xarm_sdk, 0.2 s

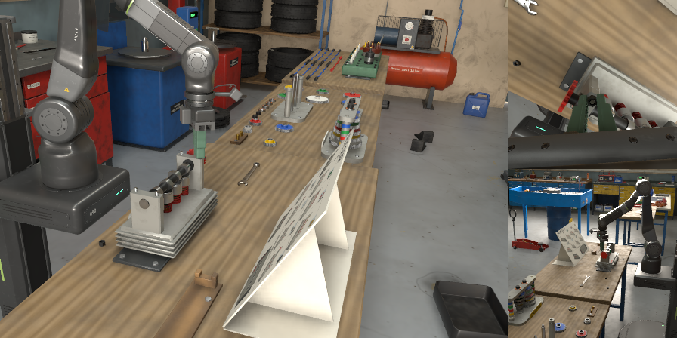R 431 11 980, 0 0 -100, 59 -81 0, 12. Base. Camera 840 -980 1400, -24 89 -40, 96 28 5
arm.set_servo_cartesian([431.4, 11.3, 979.8, 180.0, 0.1, 36.0])
arm.set_gripper_position(93)
base.move(0.0, 0.0, 0.0)

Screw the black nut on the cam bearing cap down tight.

arm.set_servo_cartesian([431.7, 12.4, 979.4, 180.0, 0.0, 36.4])
arm.set_gripper_position(209)
base.move(0.1, 0.1, 0.0)
